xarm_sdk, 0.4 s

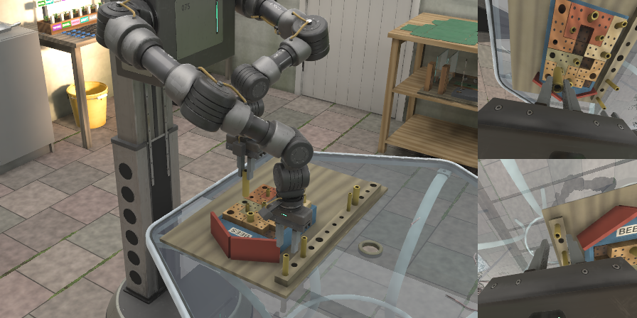R 572 -208 850, 0 0 -100, -100 2 0, 34. L 348 -75 928, 0 0 -100, 100 -2 0, 20. Base. Camera 1184 -1312 1772, -50 72 -47, 82 57 1
right.set_servo_cartesian([571.6, -208.0, 850.3, 179.9, 0.1, -91.2])
right.set_gripper_position(261)
left.set_servo_cartesian([348.3, -75.0, 928.5, -179.8, -0.1, 88.9])
left.set_gripper_position(152)
base.move(0.0, 0.0, 0.0)

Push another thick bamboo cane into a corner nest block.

right.set_servo_cartesian([571.5, -207.7, 850.5, 179.9, 0.0, -91.2])
left.set_servo_cartesian([325.9, -120.1, 900.4, -180.0, 0.1, 88.9])
left.set_gripper_position(0)
base.move(0.1, 0.0, 0.0)
